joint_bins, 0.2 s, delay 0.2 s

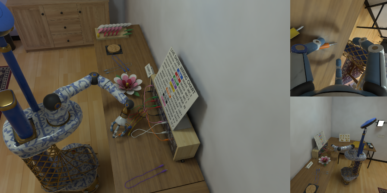R joints -23 91 -77 94 55 78 137, 384 -239 36, -55 -21 -81, -81 38 45, 80, tips 0 -48 146, 42 24 147, -42 24 147. Torso joints 588. Base. Camera 49 -1073 1430, 38 56 -74, 86 -51 5

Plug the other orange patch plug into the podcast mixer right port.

128 128 128 128 128 128 128 144 128 128 128 128 128 128 128 128 128 128 128 128 128
